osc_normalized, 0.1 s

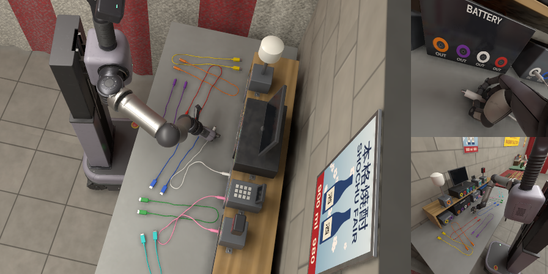R 488 -144 -1, 28 40 -88, 82 -58 0, 2, tips 14 28 90, 18 47 91, 5 37 54, -8 34 49. Base. Camera 324 -1004 1816, 6 42 -91, 100 0 7

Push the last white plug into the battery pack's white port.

[-0.002, -0.001, 0.071, -0.010, -0.009, -0.098, 1.00, 0.000, -0.005, 0.006, 0.001, 0.012, 0.012, 0.000, 0.000, 0.000, 0.000, 0.000, 0.000, 0.000, 0.000, 0.000]
